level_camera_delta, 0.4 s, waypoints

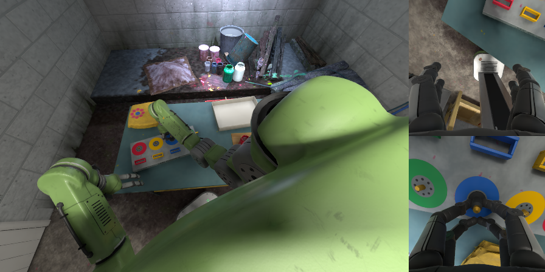R -216 755 431, 0 100 1, -82 0 -58, 14, tips 19 -14 146, 18 15 146, -18 6 143, -18 -6 143. L -330 590 75, 0 100 0, 80 0 60, 126, tips 18 74 147, 18 -74 147, -18 -74 147, -18 74 147. Base. Head -37 60. Camera 804, 0 87 49, 100 0 0

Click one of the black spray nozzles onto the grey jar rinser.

R500499500500500500510t500494499i500507499m500509501r500491501 L500500500 B500500500
